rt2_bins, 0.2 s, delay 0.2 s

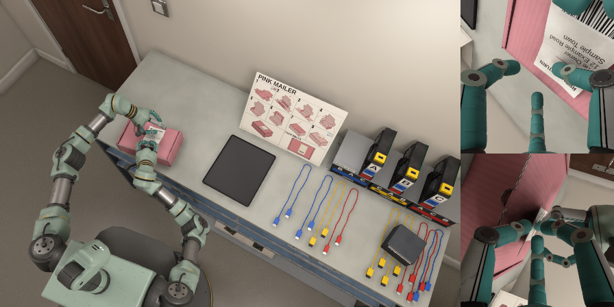R 584 194 113, 75 43 -49, 55 1 84, 13, tips 0 -17 147, 11 7 146, -12 7 146. L 686 189 104, 20 -54 -82, -78 42 -47, 48, tips 0 29 145, 29 -16 147, -29 -17 146. Base. Camera 84 -380 1492, 39 14 -91, 34 -94 0

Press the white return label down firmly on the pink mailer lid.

0 128 128 128 128 128 128 219 128 128 128 128 128 128 128 128 128 128 127 128 128 128 128 162 128 129 128 128 128 128 128 128 128 128 128 128
